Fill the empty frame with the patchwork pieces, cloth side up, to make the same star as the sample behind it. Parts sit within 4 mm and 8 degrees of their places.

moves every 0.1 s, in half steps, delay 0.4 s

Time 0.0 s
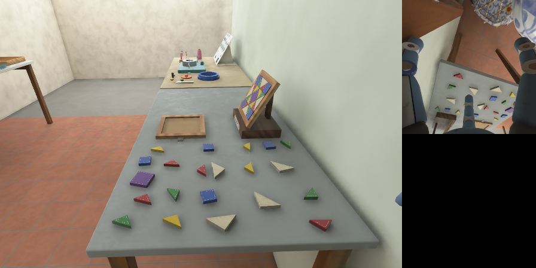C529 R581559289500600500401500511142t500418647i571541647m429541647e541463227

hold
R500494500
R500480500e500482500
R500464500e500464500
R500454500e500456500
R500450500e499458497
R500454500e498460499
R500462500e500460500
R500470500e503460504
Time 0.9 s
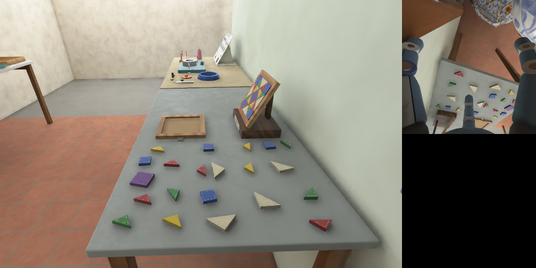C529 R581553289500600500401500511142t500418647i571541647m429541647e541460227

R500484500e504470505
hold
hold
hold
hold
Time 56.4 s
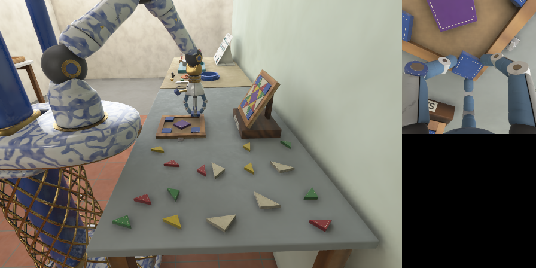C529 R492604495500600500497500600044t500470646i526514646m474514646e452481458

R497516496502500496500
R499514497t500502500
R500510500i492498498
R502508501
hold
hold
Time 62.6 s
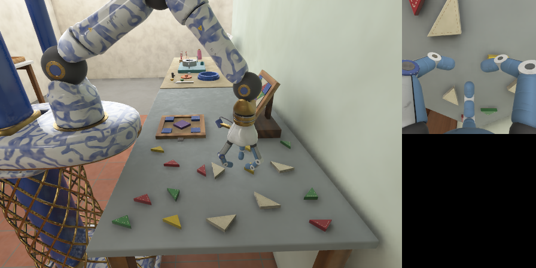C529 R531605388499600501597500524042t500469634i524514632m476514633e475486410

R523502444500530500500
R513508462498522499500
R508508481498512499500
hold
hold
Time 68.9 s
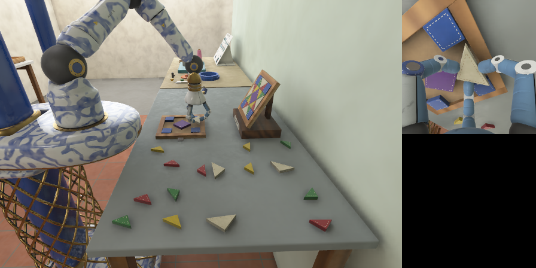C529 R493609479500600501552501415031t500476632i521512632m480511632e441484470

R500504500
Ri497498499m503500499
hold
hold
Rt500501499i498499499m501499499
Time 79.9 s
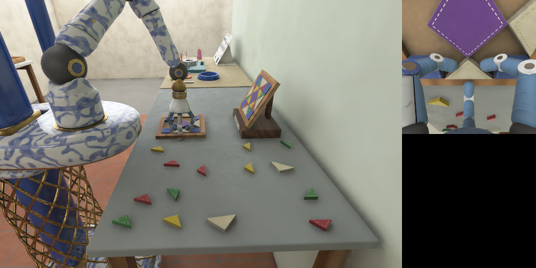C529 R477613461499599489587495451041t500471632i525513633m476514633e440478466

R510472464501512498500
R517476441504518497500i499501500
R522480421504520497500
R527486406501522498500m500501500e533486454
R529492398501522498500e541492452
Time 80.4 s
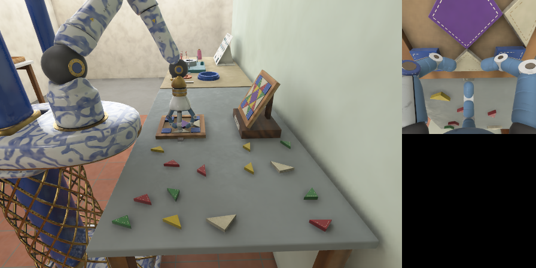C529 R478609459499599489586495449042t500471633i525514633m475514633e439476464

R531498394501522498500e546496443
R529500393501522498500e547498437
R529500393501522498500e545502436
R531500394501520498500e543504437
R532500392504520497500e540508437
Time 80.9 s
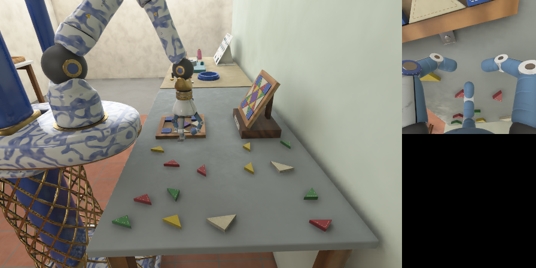C529 R485605435499600492574495433041t500471633i525515633m475514633e447471451

R529500393504522497500e537510438
R529498393501522498500e535512439
R529498393501522498500e532516440
R529500393501522498500
R531500394501520498500
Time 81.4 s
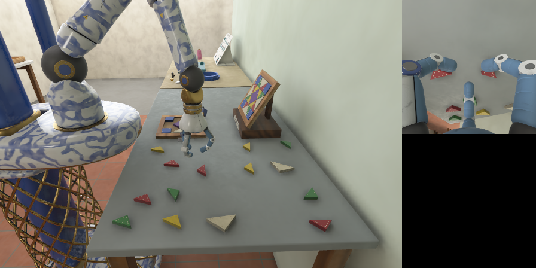C529 R494605406499600495558496419041t500471633i525515633m475515633e459471433

R531498394501520498500
R528500395503522499500
R528500395503522499500
R530498396501522498500
R527498410501522498500
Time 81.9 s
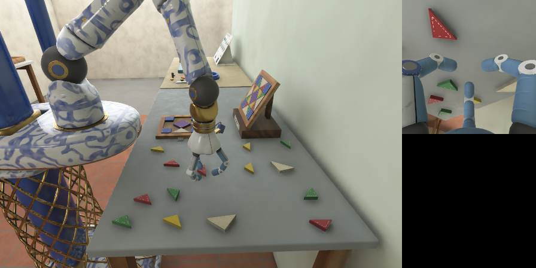C529 R503605376499600497540497409041t500471633i525515633m475515633e468477416

R520500427501520498500
R513504450501516498500
R508508472501510498500
R504506488
hold
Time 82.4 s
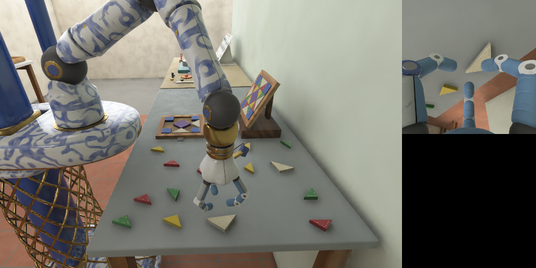C529 R511605350499600499520500402041t500471633i524515633m475515633e475487400

hold
hold
R502516501
R504534502
R502538501
R500532500
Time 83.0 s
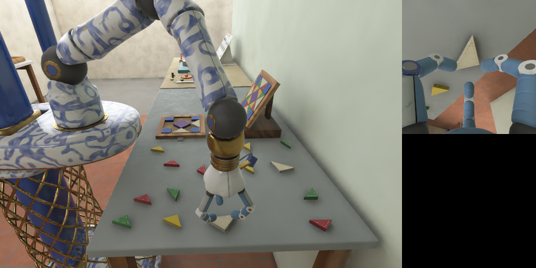C529 R512606344500600500514500401041t500471633i524515633m475515633e477491395

R500524500
R500516500
hold
hold
R500500500
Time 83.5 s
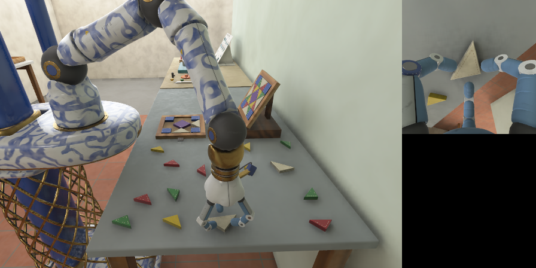C529 R513613344500600500514500401041t500471633i524515633m475515633e479496393

hold
Rt500503500i497498500m503498500
Rt500505500i496497500m505497500
Rt500505500i496497500
Rt500504500i495497500m505497500
Rt500498500i498499500m502499500
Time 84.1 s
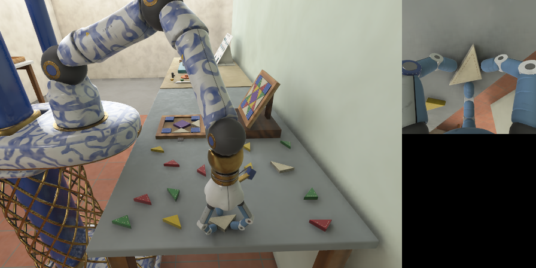C529 R513616344500600500514500401041t500471633i524515633m475515633e479497393

Rt500500499i497498498m503498498
R500498500t500501498i496498497m504498497
R500494500500498500500t500503498m504497497
R499486502t500503499i496498498m504498498
R493476517500490500500
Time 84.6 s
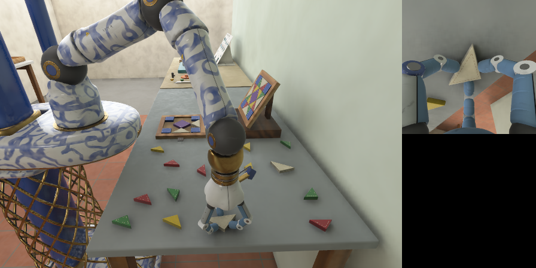C529 R513616344500600500514500401032t500475633i521512634m479512634e479497393

R487468534500482500500e488464527
R480464555500478500500
R472464574500474500500i497498499
R465474588500472500500
R462484598502472501500
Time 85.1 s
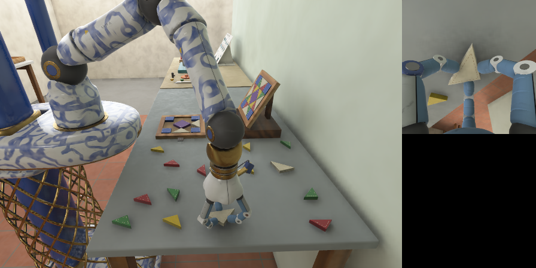C529 R512612347500600500520500402031t500476632i520511632m480511632e478494394

R463494600501472503500
R463498600501472503500
R462500602502472501500
R461500599502470501500i497497498m503497499
R461500599500472500500
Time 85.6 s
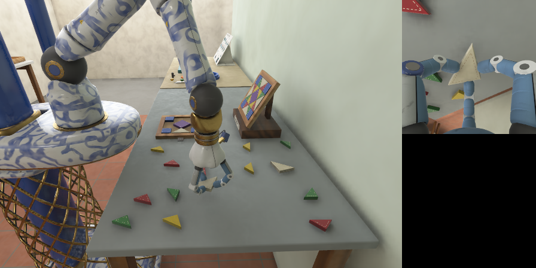C529 R503605369501600500544499410031t500476632i520511633m480511632e471479406

R462500602500472500500
R462500602501472503500
R464500598501472503500
R464500598502472501500
R460500601502472501500
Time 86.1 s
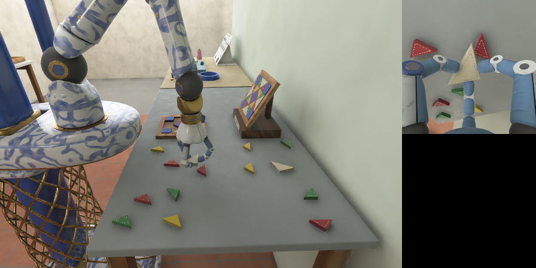C529 R492605397501600499567499426030t500476632i520511632m480511633e462470417

R462498602502472501500
R462498602500470500500e463496562
R463500600500470500500e460500563
R461500599502472501500e461502556
R461500599502472501500
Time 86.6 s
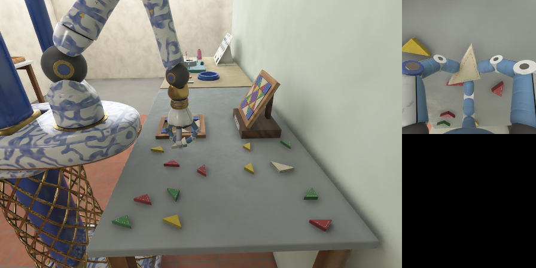C529 R481605425500600500584500446030t500476632i520511632m480511633e454466430

R463500600502472501500
R462500602502472501500
R464502598502472501500
R469506585500472500500
R475512568500474500500
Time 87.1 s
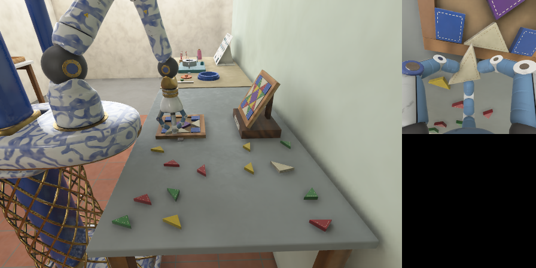C529 R470605452500600499596500472030t500476632i520511632m480511633e443466447

R482512547502478501500
R489510526502486501500
R496506512503494499500
hold
hold
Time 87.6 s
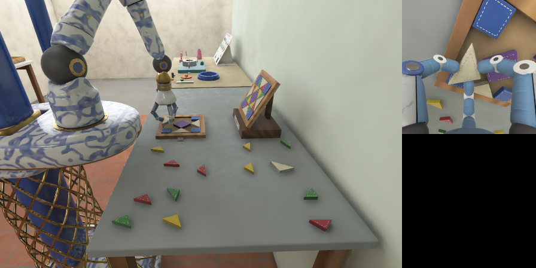C529 R461607475500600499600500497030t500476632i520511632m480511633e432469461

hold
R503504499499500502500
R504510500498500504500
R503516499
R500516500
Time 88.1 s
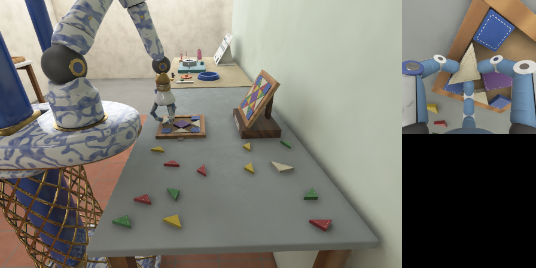C529 R460608478500600500600500502030t500476632i520511632m480511633e432471462

R500512500
R500508500
hold
hold
hold
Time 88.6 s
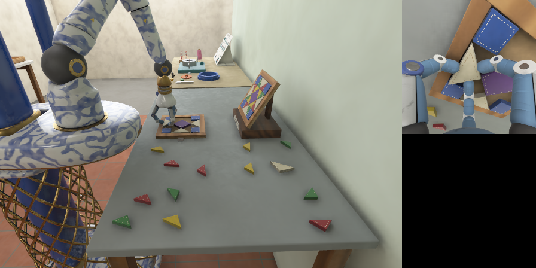C529 R460611478499600499600501502030t500476632i520511632m480511633e434473463

Rt500502499i499499499m501498499
Rt500501500i499500500m501500500
Rt500499500i501500500m499501500
Rt500498500i502501500m498501500
Rt500495500i505503500m495503500
Rt500497500
hold
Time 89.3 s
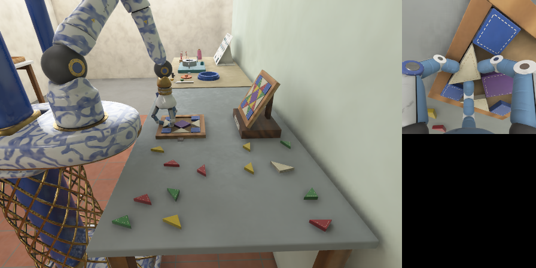C529 R460612478499600499600501502031t500475632i520511633m480511633e435474464

hold
Ri500501500
hold
R498496499
R498488499
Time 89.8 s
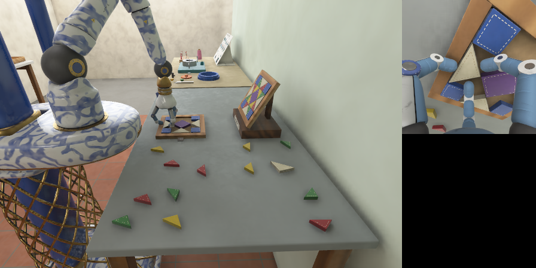C529 R460612478499600499600501502041t500472632i525514633m475514633e435474464

R508478493
R521472482
R537474468
R553480456
R567486442
R576494434
R579498428498502499500
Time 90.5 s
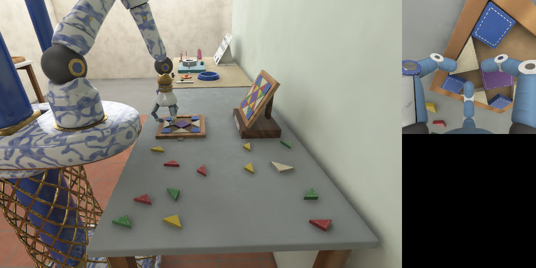C529 R462608476499600500600501502041t500472632i525514633m475514633e434471461

R581500428
R581500428
R580500425
R580500427501500498500e544518464
R580498427
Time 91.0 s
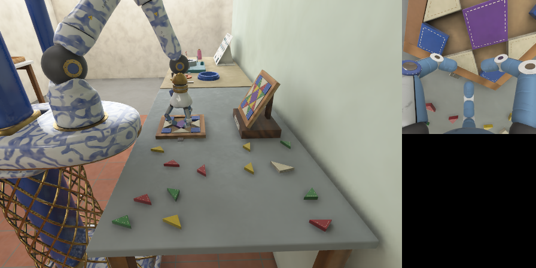C529 R481605460499600499600501501041t500472632i525514633m475514633e445470451

R578498426
R578500426
R579500428
R581500432
R586500437
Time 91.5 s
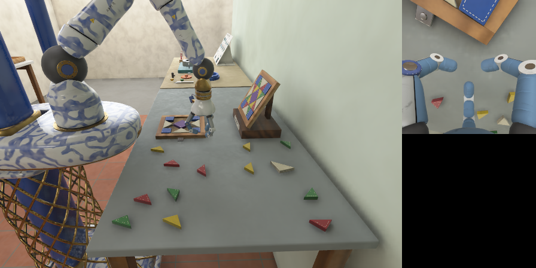C529 R503605440499600500600501501041t500472632i525514633m475514633e459475441

R591500439
R592500442
R593498445
R592498447
R593500445
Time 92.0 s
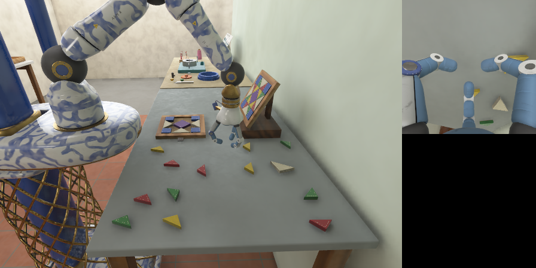C529 R526605421499600500600501501041t500472632i525514633m475514633e471484430

R588500449
R574500458
R554502470
R535508480
R519508490
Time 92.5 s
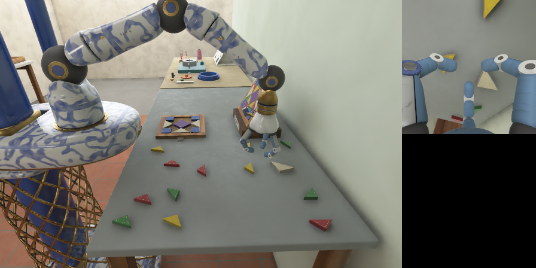C529 R552605406498600500600502501041t500472632i525514633m475514633e483502419

hold
hold
hold
hold
R504516500501500498500
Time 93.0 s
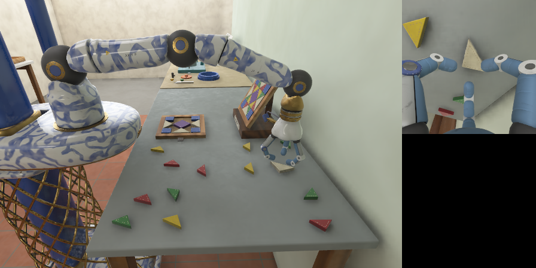C529 R565606398499600500600501501041t500472632i525514633m475514633e488522409

R507532499501498498500
R505536498
R502532501
R499524502
R500518500
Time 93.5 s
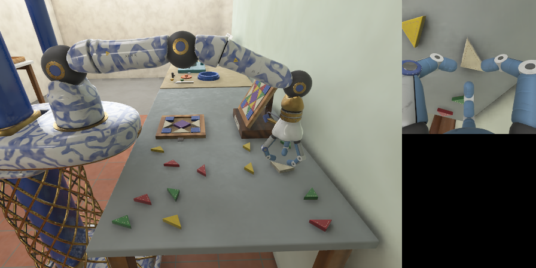C529 R566607398500600500600500501041t500472632i525514633m475514633e488523409

R500508500
hold
hold
R500500500
Rt500503500i498498500m503499500
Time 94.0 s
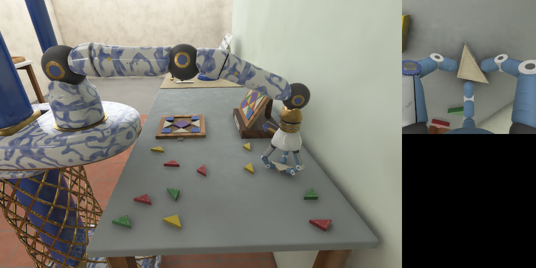C529 R566615398500600500600500502041t500472632i525514633m475514633e489530408

Rt500505500i496497500m505497500
Rt500505500i496497500
Ri495498500m505497500
Rt500498500i499500500m502499500
Rt500500499i497499498m503498498
Ri496498497m504498497
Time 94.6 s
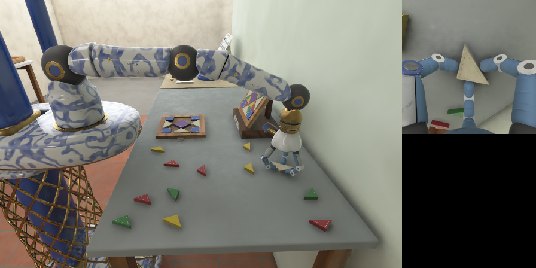C529 R566615398500600500600500502036t500474632i523513633m478513633e489530408

R500494500t500503499i495498498m505498497
R497486501500498500500
R485476508500496500500
R469466520500494500500i496498498
R447462531500490500500e480390546
R428464541500488500500e471386555
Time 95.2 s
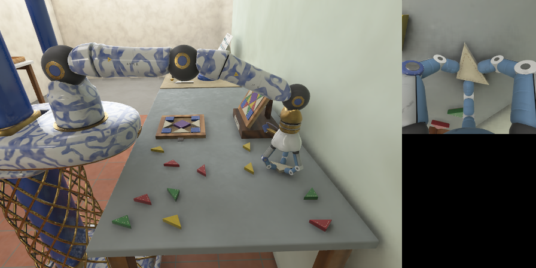C529 R566615398500600500600500502031t500476632i520511632m480511632e489530408

R413472549499490502500
R407484552499490502500
R403492555499490502500
R402498557499490502500
R402500557501488503500
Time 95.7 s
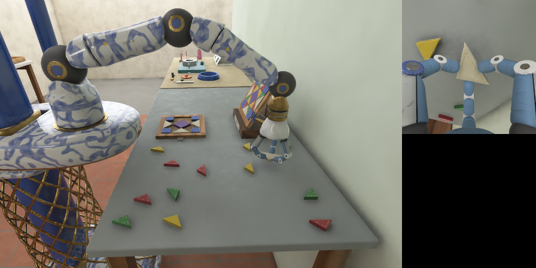C529 R555607405501600501600499509031t500476632i520511632m480511632e484506417

R406500559500488504500
R414500568498490504500
R424500580499490502500
R433500589501488503500
R441500593501488503500
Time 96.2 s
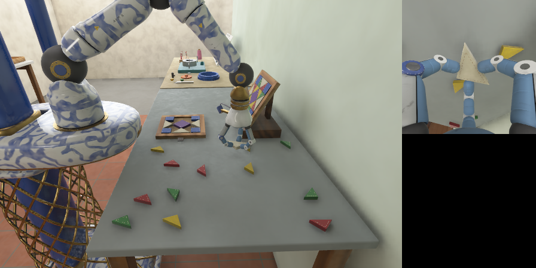C529 R529605420502600500598498520031t500476632i520511632m481511632e472484428

R447500596502490501500
R448500599500490500500
R446500598499488502500m503498499
R445500595501488503500
R443500594502488501500e457500552
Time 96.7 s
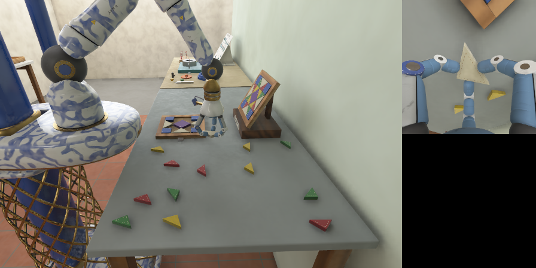C529 R508605442500600500595500530031t500476632i520511632m481511632e461476439

R443500594500490500500
R442500596500490500500
R442502592502488501500
R450508578502488501500
R459512564502490501500
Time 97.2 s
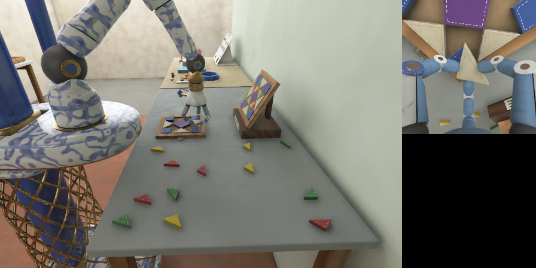C529 R493605468500600500591500540031t500476632i520511632m480511633e450475453

R472512544502492501500
R484510526500494500500
R493506512
hold
hold
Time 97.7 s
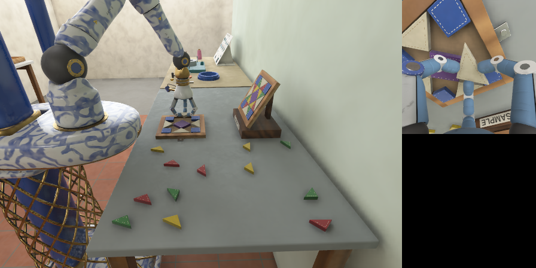C529 R478606491500600500587500549030t500476632i520511632m480511633e439477465

hold
R501506498500498500500
R502512496
R503514499
R500514500
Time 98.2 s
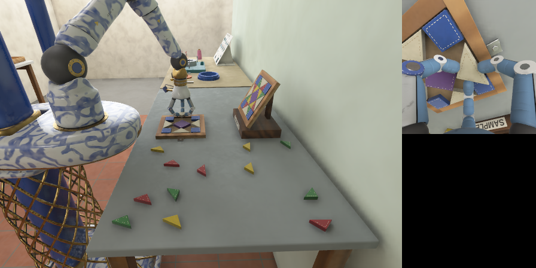C529 R476608495500600500586500552030t500476632i520511632m480510633e438479467

R499512502
R499508502
R500504500
hold
hold
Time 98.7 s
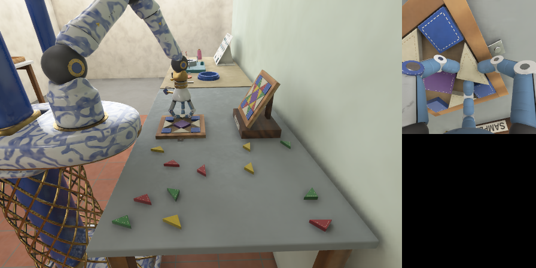C529 R477611494500600500585500552030t500476632i520511632m480510633e440481468

hold
Rt500501499i498499499m502500499
Rt500501500i499500500m501500500
Rt500499500i501501500m499500500
Rt500498500i502501500m498501500
Rt500495500i505502500m495503500
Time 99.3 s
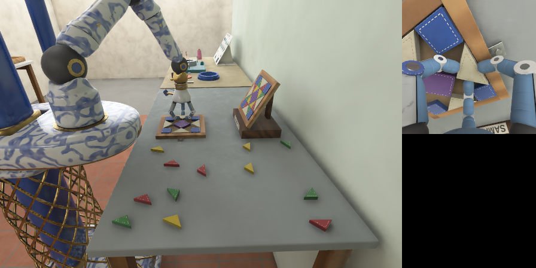C529 R477612495500600500585500552031t500476632i520511632m480511633e440482468

Ri504502500
Rt500498500
hold
hold
Rm500501500
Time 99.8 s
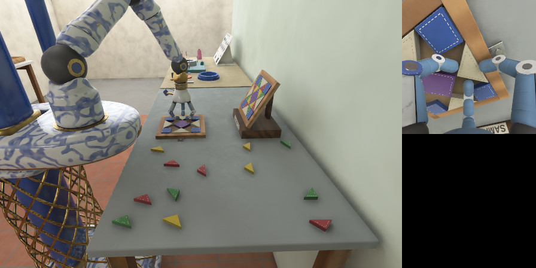C529 R477612495500600500585500552039t500472632i524513633m476513633e440482468

R500496500
R500486500
R503478490
R509474475
R521474457498500499500
R529478436
R536484419
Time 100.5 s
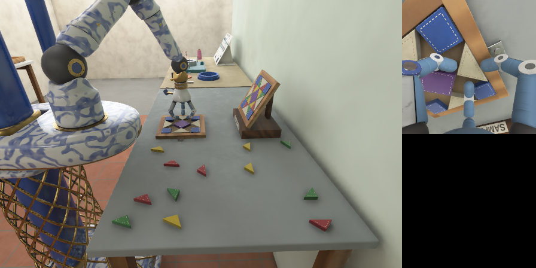C529 R477611495500600500585500552041t500472632i525514633m475514633e440481468

R541494406
R543500401498502499500
R543500403
R543500401
R544500399499500497500
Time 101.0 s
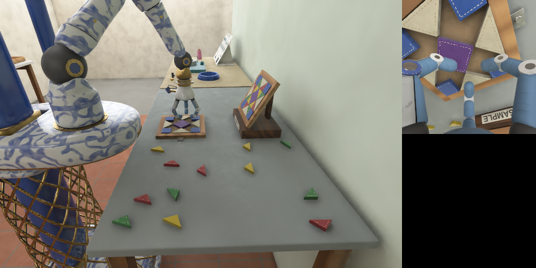C529 R483605481500600499585500552041t500472632i525514633m475514633e443474459

R544498399
R543498401498502499500e530502452
R543500401498502499500
R543500403
R543500401
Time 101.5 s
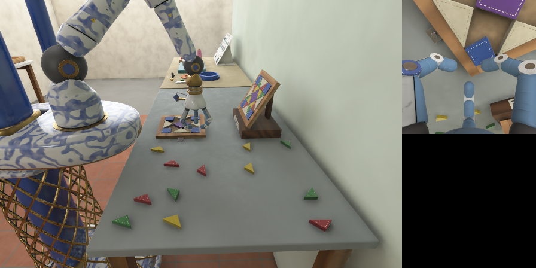C529 R495605454501600499586499552041t500472632i525514633m475514633e454472444

R543500401499502497500
R543500403
R543498403
R543498401498500499500
R542500400
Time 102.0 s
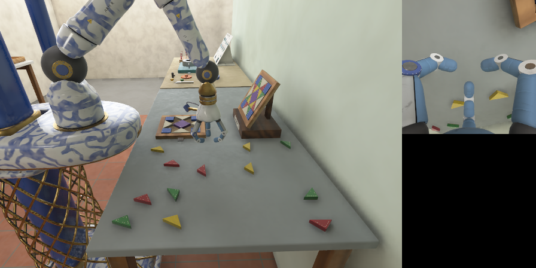C529 R508605426502600499586499551041t500472632i525514633m475514633e463473428

R543500401497502496500
R543500401
R543500401e519530451
R543500403e519534451
R543500401e516538448
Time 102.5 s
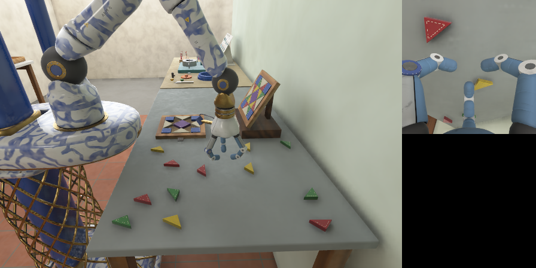C529 R520605399503600498586499551041t500472632i525514633m475514633e470478412

R543500401499502497500
R543500401
R543498403
R543498403497500496500
R545500402
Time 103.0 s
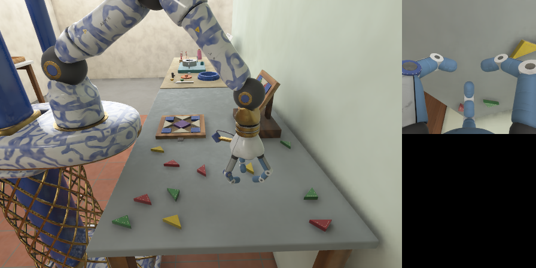C529 R532605372504600498587498550041t500472632i525514633m475514633e475487397

R541502409
R534502423499502497500
R525502443
R519506465
R512508481
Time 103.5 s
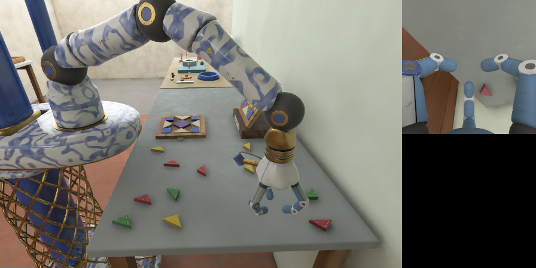C529 R545605344505600497587497549041t500472632i525514633m475514633e479504381

hold
R501500498499500497500
hold
hold
hold
